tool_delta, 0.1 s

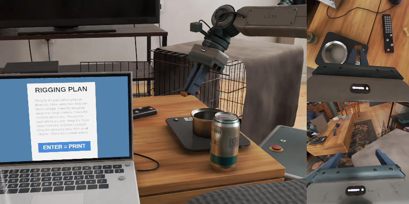R 457 188 1710, -86 38 -34, -32 13 94, 110. L 101 293 1015, -48 84 -25, -47 -1 88, 11. Camera 407, 0 31 95, 100 -1 0

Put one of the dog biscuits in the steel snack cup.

R500500500500500500500 L498438499504498494496
